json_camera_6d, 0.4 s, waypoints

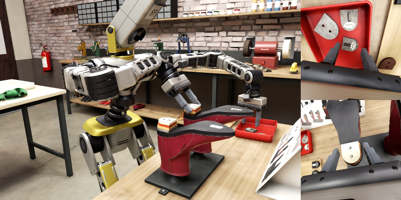R 150 24 886, 58 80 -18, -57 24 -79, 61. L 453 101 1138, 4 96 26, -64 -18 75, 54. Base. Camera 462, -4 -96 -26
{"right": {"position": [0.150, 0.024, 0.886], "rotation": [0.584, -0.555, -0.592, -0.570, 0.239, -0.786], "gripper": 0.061}, "left": {"position": [0.453, 0.101, 1.138], "rotation": [-0.766, 0.195, -0.613, -0.642, -0.177, 0.746], "gripper": 0.054}, "base": [0.000, 0.000, 0.000]}

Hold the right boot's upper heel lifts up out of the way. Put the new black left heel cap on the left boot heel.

{"right": {"position": [0.150, 0.015, 0.884], "rotation": [0.584, -0.555, -0.592, -0.569, 0.240, -0.786], "gripper": 0.061}, "left": {"position": [0.404, 0.077, 1.129], "rotation": [-0.926, 0.081, -0.369, -0.378, -0.233, 0.896], "gripper": 0.054}, "base": [0.000, 0.000, 0.000]}
